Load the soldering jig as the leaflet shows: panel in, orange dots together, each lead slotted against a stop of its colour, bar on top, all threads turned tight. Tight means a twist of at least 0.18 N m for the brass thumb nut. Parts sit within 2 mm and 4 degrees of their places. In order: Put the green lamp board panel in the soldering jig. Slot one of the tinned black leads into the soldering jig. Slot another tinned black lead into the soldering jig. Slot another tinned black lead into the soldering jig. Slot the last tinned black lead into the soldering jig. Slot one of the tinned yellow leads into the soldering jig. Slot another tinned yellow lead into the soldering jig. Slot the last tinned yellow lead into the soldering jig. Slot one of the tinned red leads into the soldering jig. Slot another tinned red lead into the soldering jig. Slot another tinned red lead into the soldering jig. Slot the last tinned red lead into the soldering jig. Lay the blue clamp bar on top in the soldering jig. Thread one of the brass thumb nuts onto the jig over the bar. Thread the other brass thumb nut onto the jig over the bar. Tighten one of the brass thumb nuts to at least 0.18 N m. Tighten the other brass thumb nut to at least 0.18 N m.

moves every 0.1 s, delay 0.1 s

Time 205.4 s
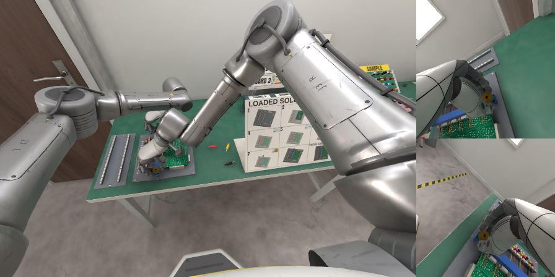C549 R451640334500600501406500467021t515531635i526569635m507569635r489543571e536528341 L442640388501600500594499534021t515470634i526432635m507431635r489457571e421563325

R502498498500560501500t501511497i500497499r500500497 L502498498500560501500t501489497i499503499r500500497
R501497499501563501500t501510497i500497499m500496499r500500497 L501498498500563501500t501489498i500505499m500504499r500500497e456481485
R499498499501564500500t500508498i499495499r500500497e495553498 L499498498500564500500t500491498m500505498r500500497
R499498499501564500500t500508498m499494498r500500497e472539494 L499498499500564499500t500491498r500500497
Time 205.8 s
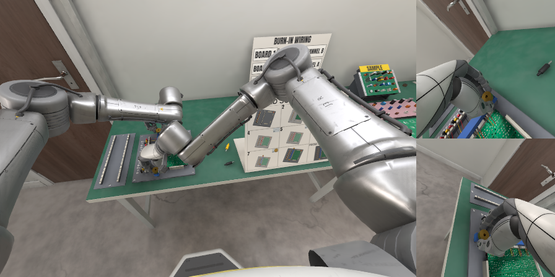C549 R450640333501600499408501538019t516534634i526569635m507569635r489543567e551552345 L442640388499600500593501462019t516467634i525431635m507431635r489457568e405556321

R499498499501564500500t500509498i499494499r500501497e460532491 L499499499500564499500t500491497r500499497
R500498499501564500500t500510497r500501497e449523487 L500498499501563499500t500490498r500499497
R500498499502564500500t501511497r500501497e448521484 L500499499501564499500t500490497r500499497
R501498499502563499500t500506498i499497499m500498499r500500499e447511482 L500498499500564499500t500494498i499502499m500502499r500500499
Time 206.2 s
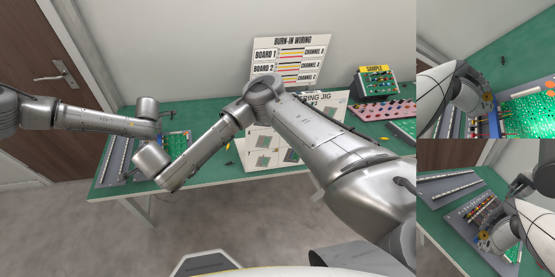C549 R451640334499600499483501599018t516533634i526567635m506567634r489544563e533567341 L442640388499600500518500402019t516467634i526433635m507432635r489456563e385548310

R501498499501562498500t500501500i499500500m501500500r500499502e446491482 L501499499500563499500t500499500i500501500m500501500r500501502
R501498499501543499500t500499500i500501500m500501500e462483488 L501499499501543499500t500501500i500499500m500499500
R501498499501498499500i500501500m500501500 L501498500501498499500t500501500e500504500
R502498500501458499500t500499500i500501500m500501500e520475512 L502498500500458499500t500501500i500499500m500499500e495527498
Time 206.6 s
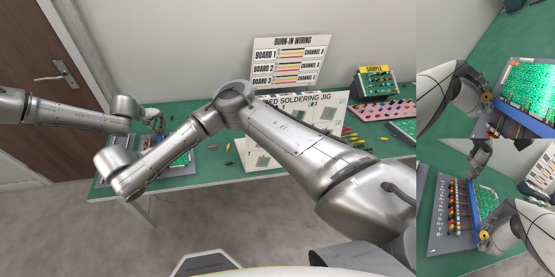C549 R451640334499600500549500587021t515531634i526569635m507569635r489543564e521563337 L442640388499600500451500413021t515468634i526431635m507431635r489456564e384541308

R502498499500440500500i500502500m500501500 L502497499500439500500t500501500i500499500m500499500
R502498499500437500500t500498500i500503500m500503500e542471516 L501496500501436500500t500503500i500498500m500498500e520524517
R502499499500436500500 L502499500501436501500t500502500e535518524
R501499499499436501500i500502500r500500503e547476512 L501499500500437501500e544515528
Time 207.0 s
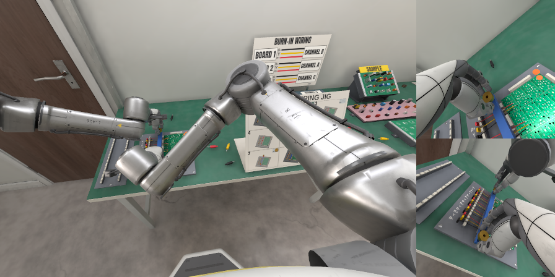C549 R451640334501600500481500598024t515530634i526570635m507570635r489543564e531554342 L442640388501600499520499402024t515470634i526430635m507429635r489456564e386550311

R501499499499436501500t500499500m500501500r500500504 L502499499500437501500t500501500i500499500m500499500r500500503
R501498499499436501500t501504500i500497500m500498501r500500506e532477505 L501498499500436501500t500497500i500502500m500502500r500500507e551516525
R501499499499436501500t501505500i500495500m500496501 L501499498499436502500t501495500i500504500m500504500
R501498499499437501500t501505500i500495500m500496500r500500503 L501498499499437502500
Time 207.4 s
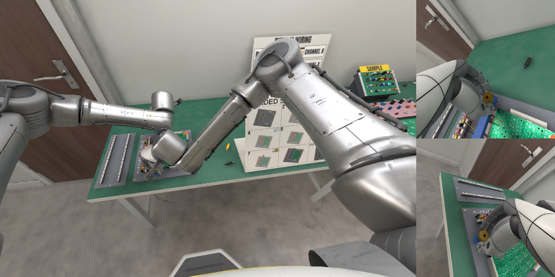C549 R450640334501600501412501547026t515529634i526572635m507572635r489543569e546544345 L442640388502600501589499454026t515471634i526429635m507428635r489457568e402556320

R500498500499437501500t500501500i500499500m500499500 L501499498499437501500t500501500i500504500m500504500e555521515
R500497500499455501500t500505499i500498499m500498499r500500499 L501499497499455501500t500497499i499500500m500499500
R500497500499501501500t501509497i499496498m500496498r500500497 L501498498500500501500t501492498i499501499m500502499r500500498
R500499498499541500500t501512497m500496498r500500497e531531510 L501498498500541501500t501488497i499504498m500504498r500500497
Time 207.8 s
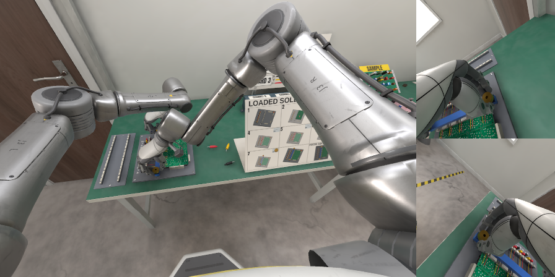C549 R451640334500600501405500468021t515531635i526569636m507569635r489543571e537530341 L442640388501600500595499532021t515470634i526432635m507431635r489456571e420563325

R501499498499560500500t501512496r500500497e532546510 L501498498500560501500t501489497r500500497
R500498498500564500500t501511497i499495499m500496499r500500497 L500498498500563501500t500490498i499505499r500500497e455481485
R500498498501564500500t501510497r500500497e492539502 L499498499501563500500t500491498r500500497
R499498499501564500500t500510498i499494499r500500497e472531497 L499498499500564499500t500491498r500500497
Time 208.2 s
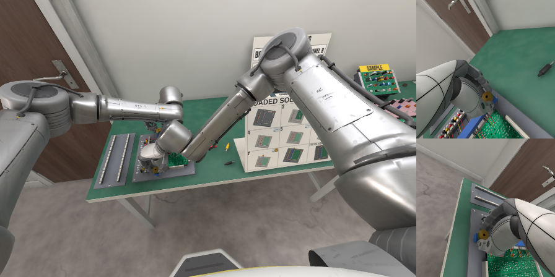C549 R450640334501600499407501537018t516534634i526569635m507568635r489543567e547543345 L442640388499600500593500464019t516467634i526432635m507431635r489456568e406557321

R499499499501564500500t500510497m500495498r500501497 L500498499500564499500t500491498r500499497e455486476
R500499499501563500500t501511497r500501497 L500498499500564499500t500491498r500499497
R500498499502563499500t501511497r500501497e453527485 L500498499501564499500t500491498r500499497e466486476
R500499499502564499500t500507498i500497499m500498499r500500499 L500499499501564499500t500494498i500503499m500502499r500500499
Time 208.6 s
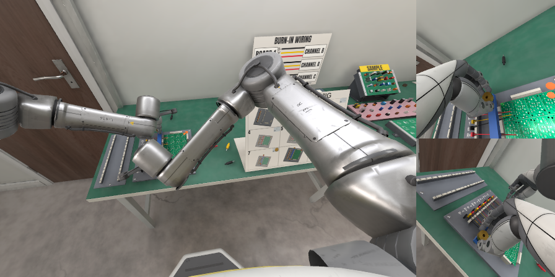C549 R451640334499600499481501598018t516533634i525567635m507567635r489544563e531558341 L442640388499600499520499402019t516467634i525432635m507432635r489455563e385549310

R501499499501562499500t500501500i500500499m500499500r500500501e458525481 L501499499500562499500t500499500i500501500m500501500r500501501
R501498499501547499500t500500499i500501500m500501500r500499502e468512485 L501499499500546499500t500501500i500499500m500499500r500501502
R501498499501503499500t500499500i500502500m500501500 L501498500501503499500e500501500
R501499499501461499500m500501500 L501498500500461499500t500501500i500499500m500499500e493526497
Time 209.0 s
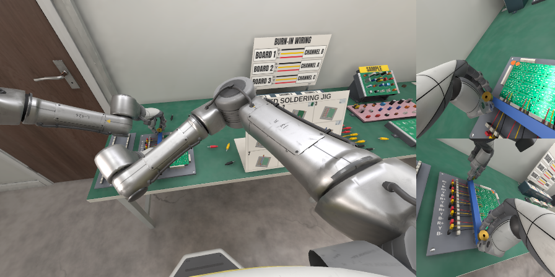C549 R451640334499600500548501588020t515531634i526568635m507568635r489544563e520564337 L443640388499600500452499412020t516468634i525432635m507431635r489456564e385540309

R502499499501441500500t500499500i500502500m500501500 L501498499501440499500t500501500i500498500m500499500
R502498499500437500500t500498500i500503500m500504500e542472517 L502497500501436500500t500502500i500497500m500497500e521525516
R502499499499436500500t500498500e547475515 L502499500501436501500m500498500e536516526
R501498499499436500500i500502500r500500503e547477512 L501498501500436501500t500502500i500499500
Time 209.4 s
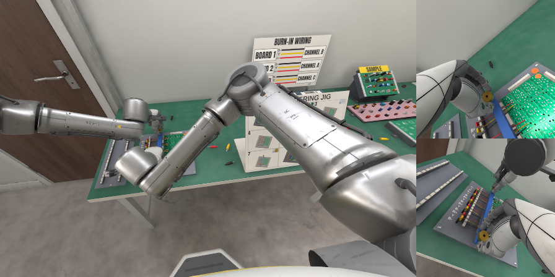C548 R451640334501600500484500599024t515530634i526570635m507570635r489544563e531555342 L442640388501600500517499402024t515470634i525429635m507429635r489456564e385551310

R501499499499436501500r500500505e544477509 L501498500500436501500r500500504
R501499499499436501500t501503500i500499500m500498500r500500507 L501498499500436501500t501497500i500502500m500501500r500500507
R501499499499436501500t501506500i500496500m500496500e517470501 L501499498499437502500t501495500i500504500m500504500
R501498499499437501500t501505500 L501499498499437502500t501495500i500504500r500500503
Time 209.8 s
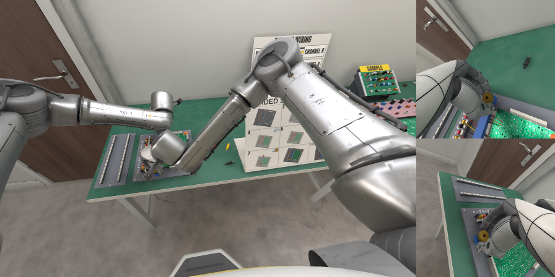C549 R450640334502600501413501549027t515529634i526572635m507572635r489543569e545544345 L442639389502600501588499452026t515471634i525428635m507428635r489456568e402556320

R500497499499437502500t500501500i500496500m500496500 L501498498499436501500t500500499i500505500m500504500e555521515
R500497499499451501500t500501500i500501500m500500501 L501499497499451501500t500498499i500501500m500499500e546507512
R500498500499495500500t500506498i499499499m500499499r500500499 L501498498500496501500t501493498i500501499m500501499r500500499
R500499499499538500500t501511497i499497499m500497498r500500497e529527509 L501497499501538501500t501488498i499503499m500503499r500500497e479481496
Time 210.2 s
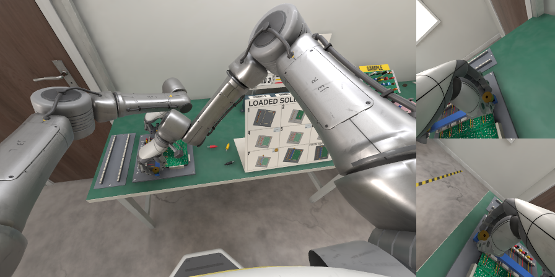C549 R451639334500600501406501467022t515531635i526569635m507569636r489543571e538530341 L442640388501600500594499534021t515469634i526431636m507431635r489456571e420560325

R501499497499560501500t501513497i499496499m500496498 L500497498500559501500t501489497i499505498m500505498
R501498498500564501500t501511497r500500497e520549507 L500498498500563501500t501490498r500500497
R500499498501564500500t501510497i499495499m500496499r500500497e493539501 L499498498500563500500t501490497i499506498m500505498r500500497
R498499498501564500500t500509497i499493498r500500497e473530497 L499498499500563499500t500490498r500500497
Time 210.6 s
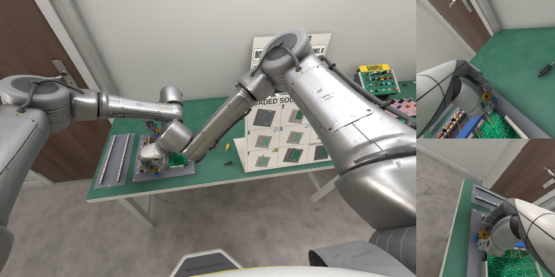C549 R450640334500600499411501545018t516534634i525570635m507569635r489544567e546547345 L442640388500600500590500456018t516466634i526432635m507431635r489456567e402553320

R499499499501564500500t500509498r500501497 L499498499501564499500t500490498r500500497
R500498499501563500500t500510498i500495499r500501497e454525489 L499498499501564499500t500490497i499505499r500499497e456493473
R500498499501563499500t500511497r500501497 L500498499501564500500t500490497r500499497
R500499499501563499500t500508498i499498499m500498499r500500499e453528482 L500498499500563500500t500493498i500503499m500503499r500500499e476484483
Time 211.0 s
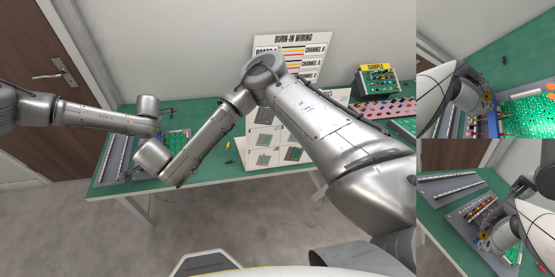C549 R451638334499600499468501595019t516532634i526568635m507567634r489544564e536554343 L442639388500600499533500405018t516466634i525432635m507431635r489456564e389548313

R500499499501563499500t500502499i499500500m500500499r500500501e456525481 L500499499500562499500t500498500i500501500m500501500r500501501e494473495
R501499499501556499500t500500499i500501500m500501500r500499502e458503482 L501499500500556498500t500501501i500500499m500500499r500501502
R501499498501535499500i500501500m500501500 L501497501501535498500t500501500i500499500m500499500
Rt500499500i500502500m500501500r500500501e485493494 L501496501501513499500t500501500
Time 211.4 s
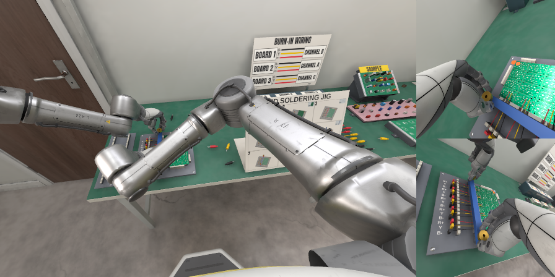C549 R451640334499600499556501583021t515531634i525569635m507568634r489544564e517562335 L443641388500600500444499417021t515468635i526432635m507430635r489456564e388536311

Rm500501500 Lt500500499i500498500m500499500
R501498499t500498500i500503500m500503500 Lt500502499i500497500m500497500
Ri500501500m500502500 Li500498500m500498500
R501499500500495500500t500498500i500501500m500502500r500500501 L501500499500494500500m500499500
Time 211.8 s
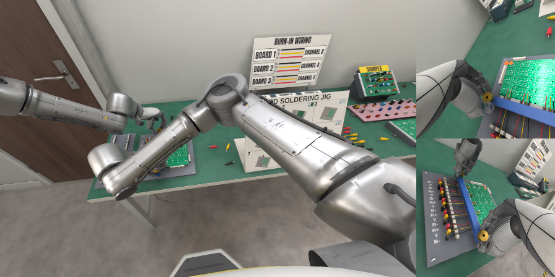C549 R451640334500600500560500580024t515530634i525571635m507570634r489544565e516561335 L442640388500600500440500420024t515469634i526429635m507429635r489456564e388536311

R501499500500473500500r500499504 L502501498500473500500t500502500r500500503e486528493
R501499500500451500500i500501500m500502500r500499505 L501500498500451500500i500499500r500500505
R501499499500439500500m500501500r500500504e536475517 L501497499501439500500m500499500r500500505
R502499499500437500500m500501501r500500503e540473516 L501497500501437500500e518524515
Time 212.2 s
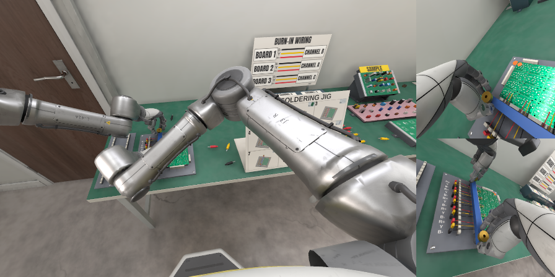C549 R451640334500600500519500598028t515528634i525572635m507573634r489543569e525554340 L443640388501600499482500402028t515472634i526428635m507428635r489457568e384547309

R502498499500437501500 L502498500500437501500m500499501r500500502
R502498499499437501500e549479514 L502498500500436501500e543514528
R502500499499436501500e544480509 L502500498500436501500i500499500r500500501
R501498499499436501500t500501500m500498500 L501499499500437502500t500499501i500501501m500502500
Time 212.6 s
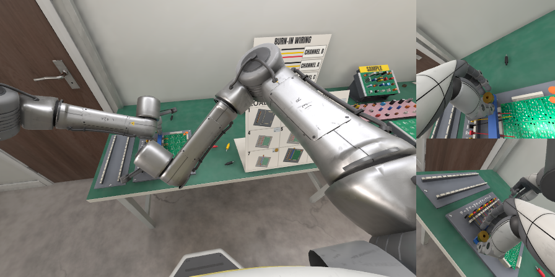C549 R450640334501600500435501576028t515528634i525572635m507573635r489543571e540544344 L442640388502600500566499425029t515472634i526428635m507426636r489457571e397553318

R501498499499436501500t501504500i500497500m500495500 L501499498499437502500t501496501i500503501m500506500e553520522
R501499499499437501500m500495500 L502499498499437501500i500505500
R501498500499437501500t501504501i500496501m500495500 L502498499499437501500t501494500i500506500m500505500e555520515
R501497500499448501500t500498500i500496500m500499499 L501499498499448501500t501495499i500504499m500502499
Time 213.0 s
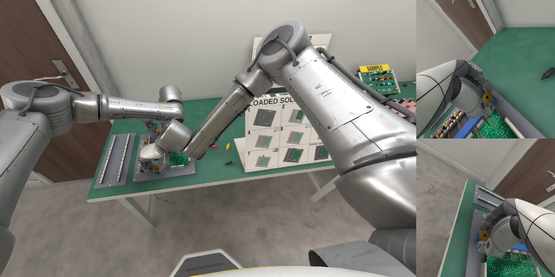C549 R450640334501600501400501508023t515531634i525570635m507569636r489543571e544536344 L442640388501600501600499492023t515470635i526430636m507431636r489457571e411559323

R500497499499490501500t500500499i500501500m500499500 L501499498499490501500t501491498i499504499m500504498r500500498
R500499498499535500500t500505498i500499499m500497499r500500499e523520507 L501499498500535501500t501488496i499505498m500506497r500500497e480491496
R501499498499559500500t501510498i499497499m499495498r500500497e531533510 L501498498501559501500t501489497r500500497
R501498498500564500500t501512498i499495499m499494498 L500498498501563501500t501488497i499506499m500506498r500500497
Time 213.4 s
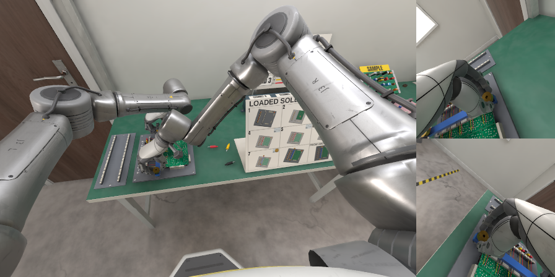C549 R451640333500600500401500488021t515531634i525569635m507568635r489543571e542533343 L442640388501600500599499512018t516467634i526433635m507432635r489456569e417561324

R500499499501564500500t501510498r500500497e496533503 L500498499500563500500t501489497i499507498r500500497
R500499499501564500500t500510498m500493498r500500497e476528497 L500498499500564500500t501489497r500500497e454483479
R500499499501564500500t500509497i500495498m500493497r500500497e460523494 L500498499500564499500t501489497i499506498r500499497
R500499499501564500500t500510497r500500497 L500498499500564499500t501488497r500499497
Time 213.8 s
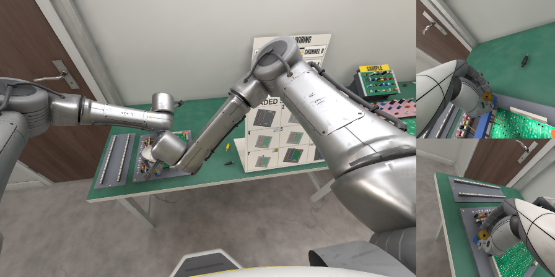C549 R451640334500600499437501577018t516533634i525568635m507567636r489543566e538548344 L442640388499600500564500423018t516467634i526433635m507432635r489456565e394551316

R501499499502564499500t500510497r500501497e453524486 L500498499500564499500t501488497r500499497e463489474
R501498499501563499500t500508498i499498499m500496498r500500498 L500498499501564499500t500492498i499504499m500504499
R501498499501562499500t500502500i499500500m500499500r500500501e459526482 L501499498500563499500t500498500i500501500m500501500r500500501e491474492
R502499499501554499500t500500501i500501500m500501500e464517483 L501499499500554499500t500501500i500499500m500499500
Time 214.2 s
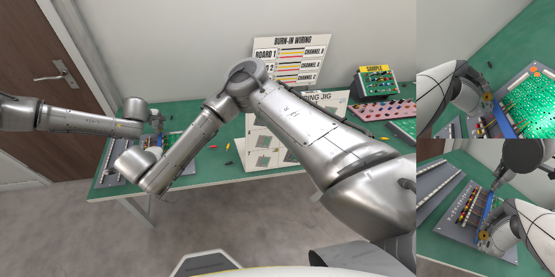C549 R451640334499600499509501600018t516532634i526567634m507567635r489544563e526556340 L442640388499600499491499400018t516467634i526433635m507432635r489455562e384547309

R502498499501513499500t500499500r500500502 L501498499501512499500e502492501
R501498499501468499500i500501500m500501500e511480507 L501498500501467499500t500501500i500499500
R501498499501443499500t500499499i500502500m500501500 L501498499501442499500t500501500i500499500m500499500
R502498499501437500500t500498499i500503500m500503500e539475516 L501497500501437500500t500503500i500497500m500497500e517526514
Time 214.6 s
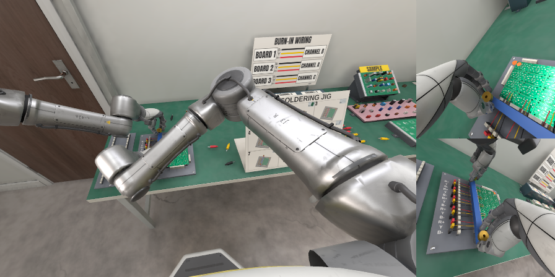C549 R451640334500600500531501595022t515530634i526568635m507568635r489544565e521556338 L442640388500600499469499405022t515469635i526431636m507430636r489455563e383544308

R503499499500437501500t500498500m500503500e545476515 L505498499501436500500t500502499i500497499
R503499499499436501500m500502500 L510498499501436500500m500497500
R503498499499436501500i500501501m500502500r500500503e544483509 L514497500501436499500i500499500e549516528
R504498500499436501500t500502500i500501501m500498500r500500506 L517497502501436499500t500498500i499501501m500503500r500501508e555517528
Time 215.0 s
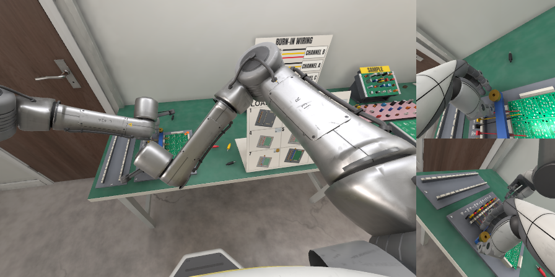C548 R451640334501600500446500584027t515528634i526571635m507572636r489544566e538546344 L440640388499600499554500416029t515473634i526428635m507427636r489455563e393552315

R503498501499437501500t501505500i500497501m500495500 L504499500500435501500t501495500i499504500m500506499e554517523
R499499499499437501500i500495500 L499499498500435501500i500505500e554521519
R498498498499436501500t501504500i500499499m500500499 L499498497500435500500t501496500i500505500m500501499
R500498498499445501500t500501500i500498499m500499499 L501499496499444500500t501497500
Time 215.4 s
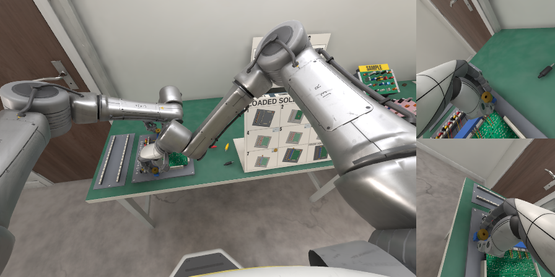C549 R450640334501600501401501511021t516532634i526571636m507569636r489544571e544537344 L441640388500600501599500490023t515469634i526431635m507429636r489456571e410559323

R501497499499487500500t500504499i500496499m500497499r500500499 L501498498499486501500t500499500i500501500m500501500
R500499500499532500500t501508498i499494499m500494499r500500497 L501498499500531501500t500495499i499503499m500504499r500500499e481491496
R500499499500557500500t501511497i499494499m500494498e529533509 L501498498501557501500t501491497i499505498m499506498r500500497
R501499498500563500500t501511497r500500497e518537507 L501498498500563501500t501489497i499506498
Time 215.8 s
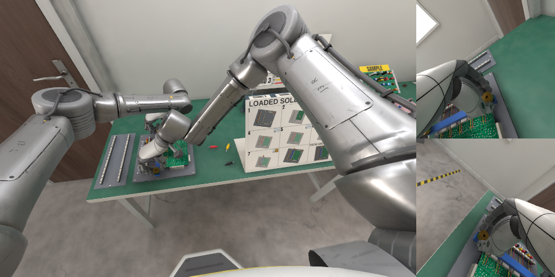C549 R451640334500600500400500497019t516532634i526567635m507567635r489544569e545536344 L442640388500600500600500504020t516468634i526433636m507431635r489456571e412559323

R500499499501564501500t501510497m500494498r500500497e497533503 L500499498500564500500t501490497i499507498m500506498r500500497
R500499499501564501500t500510497r500500497 L500498499500564499500t500491498r500500497
R500499499501564500500t500510497r500500497e462524494 L500498498500563499500t500490498r500500497e454486476
R500499499501564499500t501510497r500501497 L500498499501563499500t500490497r500500497
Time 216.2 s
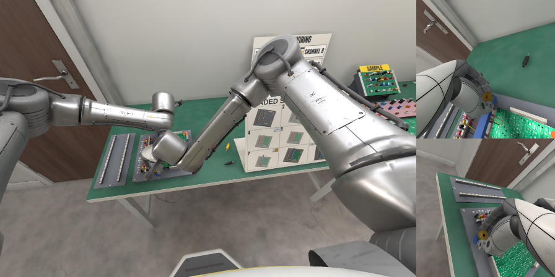C549 R451640334500600499427500568018t516533634i526567635m507567635r489544566e543546344 L442640388500600499573500432018t516467634i526433635m507432635r489456567e398554318

R500499499501564499500t501511497r500501497e451522486 L500498499501564499500t500490497r500499497e463487475
R500499499501564499500t500508498i499497499m500497499 L500499499500564499500t500492498i499505499m500504499r500500498
R501498499501563499500t500503500i500499500m500499500r500499501e458527482 L501499498500563499500t500497500i500501500m500501500r500500501e489475491
R501499499501556499500t500500499i500501500m500501500r500499502e465520483 L501499499500556499500t500501500i500499500m500499500
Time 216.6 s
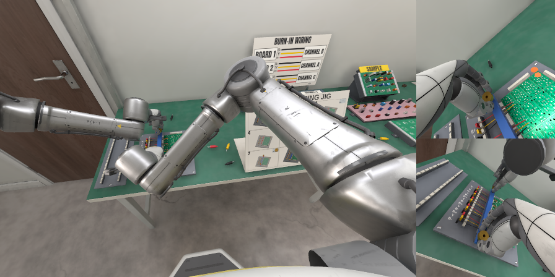C549 R451640334499600499507501600018t516532634i526567635m507567635r489545563e526555340 L442640388499600499493499400018t516467634i526433636m507432635r489456563e384548309

R501499499501517499500t500500499i500501500e484499493 L501499499501517499500r500500502e504490502
R501499499501472499500t500500499i500502500m500501500 L501498500501471499500t500501500i500499500
R502498499501445500500t500499500m500501500e529474514 L501498499500443499500t500501500i500499500m500499500e497534500
R502498499500438500500t500497501i500503500m500503500 L501497500501436500500t500502500i500497500m500497500
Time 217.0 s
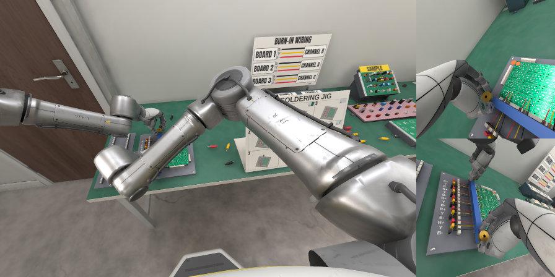C549 R451640334500600500533500594021t515530633i526568635m507568635r489544564e520557337 L443640388500600499467499406022t515469634i526431636m507430635r489456565e383544308

R502498499500436501500i500503500m500503500e544475515 L504497500501436500500t500501499i499498499e532519524
R503499499500436501500i500503500m500503500r500500501 L509498499501436499500e542517528
R503498499499437501500t500501500m500502500r500500503 L513497500501436499500i500499500e549517529
R504498500499437501500t500503500i500499500m500498500r500500507 L518497502501435499500t500498500i500501500m500502500r500501506e555519528
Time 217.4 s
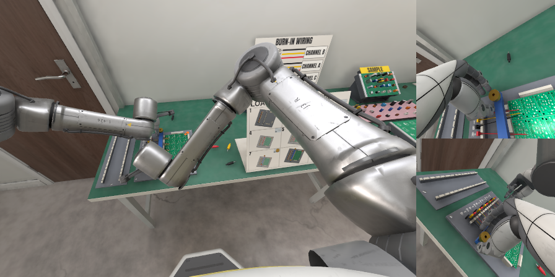C548 R451640334501600501448500585028t515528634i526572635m507572635r489544565e537546344 L439640388499600499552500414029t515473634i525428635m507427635r489456566e392552314

R504498502499437501500t501506500i500495500m500495500 L507500502500434501500t501497501i500504500m500505500e555520524
R500499500499436501500m500495500 L501499499500434501500i500505500m500505500e554521519
R497499498499436501500t501505500i499500500m500500499 L498499497500435500500t501496500i500505500m500501499
R499498498499442501500t500502499i499497499m500499499r500500499 L500499496500441500500t501495500i500501500
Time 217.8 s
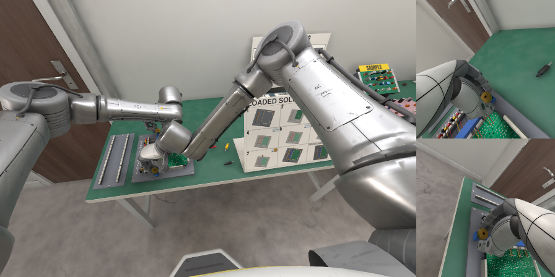C549 R450640334501600501400501501021t516533634i526571636m507569636r489544572e541534343 L441640388501600500600499499023t515470634i526431636m507429636r489457571e415562324

R501498499499482500500t500507498i499496499m500497499r500500497 L501498497500481501500t500499500i500501500m500502500
R500498499499528500500t501511496i499494498m500494498 L501498498500528502500t500495498i499503499m499504499r500499499e486491498
R500499498499556500500t500508498i500497499m500496499r500500497e529531509 L500498498500556501500t501492497i499506498m499506498r500500497
R500498499500563501500t501510497i500497499r500500497e519536507 L501498498500562501500t501489497i499506498m500506498r500500497
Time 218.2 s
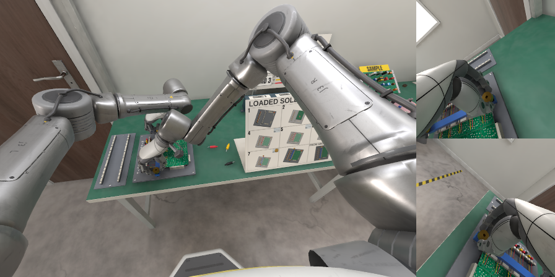C549 R451640333500600500401501484019t516533634i525568635m507568635r489544569e541533342 L442640388500600501599500516020t515468634i526432636m507431635r489457571e417562324

R499498499501564501500t500509497m500495498r500500497 L500498498500563500500t500490498r500500497
R499498499501564500500t500510498i499495499m500494498r500500497e478528498 L500498498500564500500t500491498m500504499r500500497e453484479
R499499499501564500500t500510498r500501497e461522494 L500498499500564499500t500491497r500500497
R499498499501564500500t501510497r500501497 L500498499500564499500t500491497r500500497
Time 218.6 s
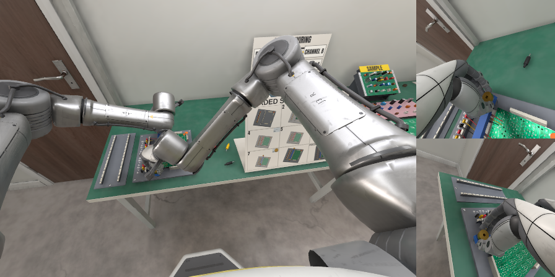C549 R451640334500600499433501575018t516533634i526568635m507568635r489544565e539547344 L442640388499600500567500426018t516467634i526433635m507432635r489457567e394553316

R500498499501564499500t501511497r500501497e454523487 L500498499500563499500t500491497r500499497e463488476
R500499500501564499500t501509497i500497499m499496498 L500498499501563499500t500493499i499505499m500503499
R500498500502561499500t500503500i500499500m500499500r500500501e458525482 L501498499501562499500t500497500i500502500m500501500r500500501e486477488
R501498499501558499500t500501500i500501500m500501500e462521482 L501499498500559499500t500501500i500499500m500499500r500501502
